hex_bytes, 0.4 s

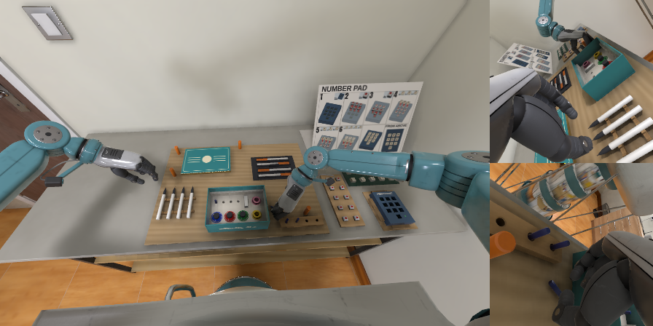R 112 562 250, -29 94 17, -50 0 -87, 8, tips 18 31 106, 18 63 108, 7 43 75. L -298 439 286, 20 98 3, -97 20 -13, 17, tips 15 -25 125, 15 -70 125, 6 -43 74. Base. Camera 1392, 0 78 62, 100 0 0

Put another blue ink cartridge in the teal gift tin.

84F8038D57FB7FD80BEAA800800800800800800800800800800800800800800800D2F800800800800800800800800800800800800
